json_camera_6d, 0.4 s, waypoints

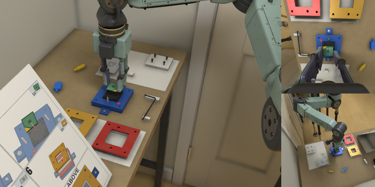R -72 -36 866, -2 76 64, -95 -22 23, 30. Base. Camera 594, 3 -76 -64
{"arm": {"position": [-0.072, -0.036, 0.866], "rotation": [-0.319, 0.605, -0.729, -0.948, -0.220, 0.232], "gripper": 0.030}, "base": [0.000, 0.000, 0.000]}

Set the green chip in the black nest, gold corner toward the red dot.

{"arm": {"position": [-0.075, -0.024, 0.875], "rotation": [-0.328, 0.604, -0.726, -0.944, -0.227, 0.238], "gripper": 0.027}, "base": [0.000, 0.001, 0.000]}
